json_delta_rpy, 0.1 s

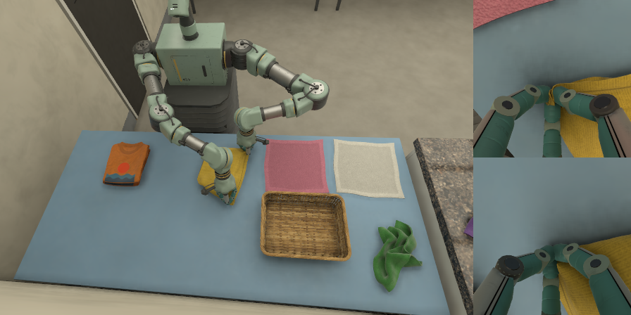R 609 179 818, 37 6 -93, -91 -16 -37, 0, tips 0 -3 147, 6 4 148, -7 3 147. L 349 247 816, 0 -1 -100, 99 17 0, 1, tips 0 8 146, 7 -4 148, -8 -4 146. Base. Camera 968 315 1835, -49 -10 -87, -8 99 -7

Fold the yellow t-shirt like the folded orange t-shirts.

{"right": {"position": {"x": 0.0, "y": 0.0, "z": 3.0}, "grip": 0.37}, "left": {"position": {"x": 0.1, "y": -0.6, "z": 3.4}, "rotation": {"roll": 0.0, "pitch": -0.1, "yaw": -0.5}, "grip": 0.32}}
